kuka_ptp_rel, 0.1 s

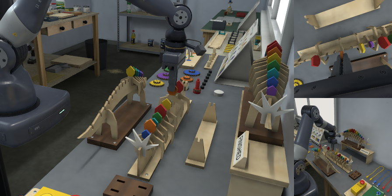R joints -26 42 75 0 63 26, 517 220 150, 0 0 -100, 0 -100 0, 5. Torso joints 505. Base. Camera 721 -600 491, -30 86 -42, 94 35 4

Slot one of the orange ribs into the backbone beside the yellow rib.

PTP_REL {A1 -0.21, A2 -2.04, A3 -0.64, A4 0.00, A5 2.68, A6 0.20}
GRIP(0.0)
